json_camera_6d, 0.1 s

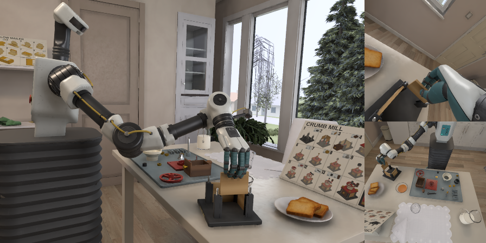R 163 153 758, -2 99 12, 34 12 -93, 2, tips 15 39 124, 21 57 125, 4 54 125, -13 51 121, -27 53 110. Base. Camera 1143, 3 -99 -12
{"arm": {"position": [0.163, 0.153, 0.758], "rotation": [0.942, -0.024, 0.335, 0.336, 0.121, -0.934], "gripper": 0.002, "thumb": [0.015, 0.039, 0.124], "index": [0.021, 0.057, 0.125], "middle": [0.004, 0.054, 0.125], "ring": [-0.013, 0.051, 0.121], "little": [-0.027, 0.053, 0.110]}, "base": [0.000, 0.000, 0.000]}

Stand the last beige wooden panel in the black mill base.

{"arm": {"position": [0.163, 0.158, 0.758], "rotation": [0.943, -0.027, 0.332, 0.332, 0.122, -0.935], "gripper": 0.000, "thumb": [0.012, 0.054, 0.118], "index": [0.021, 0.048, 0.122], "middle": [0.004, 0.051, 0.123], "ring": [-0.012, 0.048, 0.120], "little": [-0.028, 0.053, 0.109]}, "base": [0.000, 0.000, 0.000]}
